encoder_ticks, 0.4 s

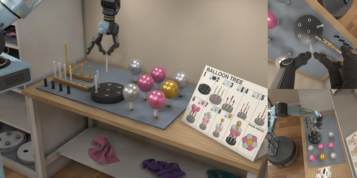R joints 22 47 35 96 -26 50 -109, 748 54 250, -7 8 -99, -66 74 11, 3, tips 0 -15 175, 30 99 175, 0 12 177, -30 99 175. Torso joints 610. Camera -535 -1323 910, 67 61 -43, 68 -74 0
2296,2583,2448,3138,1747,2616,809,3,0,-15,175,30,99,175,0,12,177,-30,99,175,610

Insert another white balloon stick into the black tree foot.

2295,2593,2435,3131,1744,2606,822,0,0,5,166,30,99,175,0,-18,160,-30,99,175,610
